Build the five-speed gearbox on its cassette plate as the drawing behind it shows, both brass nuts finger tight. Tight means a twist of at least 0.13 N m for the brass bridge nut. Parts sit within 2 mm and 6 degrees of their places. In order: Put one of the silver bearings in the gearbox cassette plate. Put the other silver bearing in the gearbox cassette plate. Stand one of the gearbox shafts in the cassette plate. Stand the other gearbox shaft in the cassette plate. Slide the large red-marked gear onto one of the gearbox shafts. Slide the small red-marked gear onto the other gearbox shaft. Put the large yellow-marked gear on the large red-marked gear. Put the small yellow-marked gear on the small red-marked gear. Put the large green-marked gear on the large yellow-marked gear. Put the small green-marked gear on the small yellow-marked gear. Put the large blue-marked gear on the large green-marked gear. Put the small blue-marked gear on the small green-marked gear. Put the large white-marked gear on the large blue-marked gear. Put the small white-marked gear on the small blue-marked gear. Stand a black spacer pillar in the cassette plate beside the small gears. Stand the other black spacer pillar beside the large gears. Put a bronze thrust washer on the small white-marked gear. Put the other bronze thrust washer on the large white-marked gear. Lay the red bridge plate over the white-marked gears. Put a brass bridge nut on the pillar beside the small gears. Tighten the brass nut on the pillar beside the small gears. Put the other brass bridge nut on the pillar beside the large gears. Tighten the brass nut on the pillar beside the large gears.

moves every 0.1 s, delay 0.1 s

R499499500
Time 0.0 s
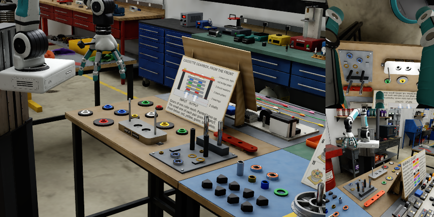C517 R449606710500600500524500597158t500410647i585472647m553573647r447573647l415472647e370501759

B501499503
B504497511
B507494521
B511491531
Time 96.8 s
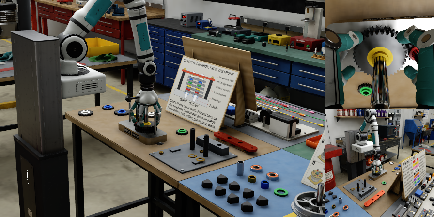C517 R487679785500600500535500594089t500447647i551483647m531543647r469543647l449484647e460520772

R499451500t500511500i489504500m493491500r507491500l511504500
R499450502t500504500i496501500m498497500r502497500l504501500
R497457509t500508498i489504497m493491497r506491497l511503497
R494469520500499500500t500502500i499500500m499499500r501499500l502500500
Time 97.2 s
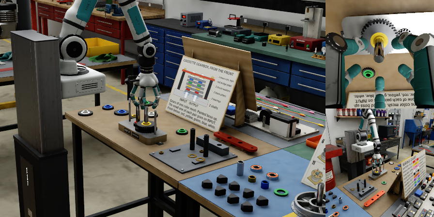C517 R487658786500600500535500594069t500458647i541487647m525534647r475535647l459487647e442508765

R491482533t500504500i497501500m498497500r502497500l503501500
R488495545500498501500t500506498i491503498m495493498r505493498l509503498
R486505550500497501500t500517494i476508491m486480491r514480491l523508491
R486510551t500499501i500500501m501501501r500500501l499500501
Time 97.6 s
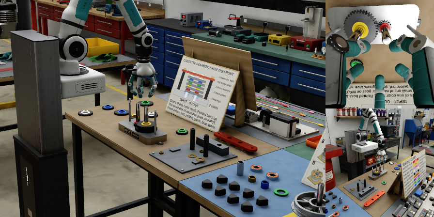C517 R482652802500600499533501594053t500465645i533489645m520527645r480528645l468489645e434506766

R486512551501498500500
R486512551501497500500
R486512550
R486513550501498501500
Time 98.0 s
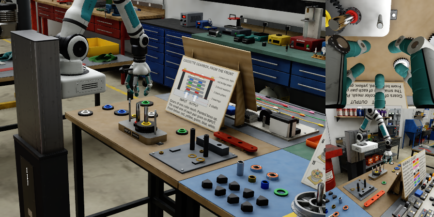C517 R476657825500600499530501596057t500463647i534489646m522530646r479529646l465488646e437510779

R486518548501497501500
R487525544
R491533534501499500500
R495541520
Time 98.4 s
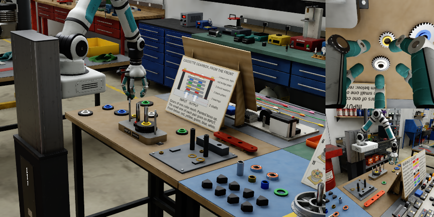C517 R470667846500600499527501596059t500462647i535489647m522531647r478530647l464488647e439519795

R497540508
R499531501
R500520499
R500511498
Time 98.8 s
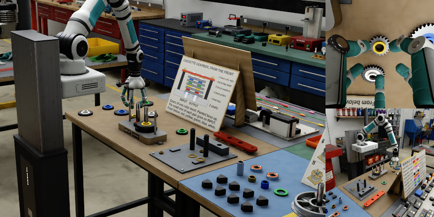C517 R469682850500600499526501596059t500462647i535488647m522531647r478530647l464488647e443530806

R500504498501499500500
hold
hold
R500506499500506500500
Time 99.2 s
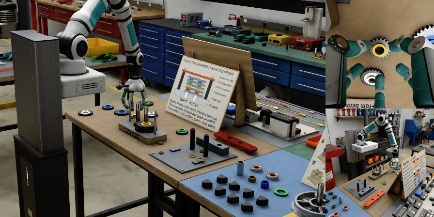C517 R469684850500600500526500597059t500462647i535488647m522531647r478530647l464488647e444532807

R500514498500511500500
R500521498500510500500
R500524498500506499500
R500521498
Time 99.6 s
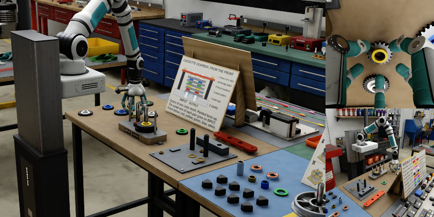C517 R469692850500600499538501593059t500462647i535488647m522531647r478530647l464488647e446536810

R500515499501500500500
R500507499
hold
R499501498
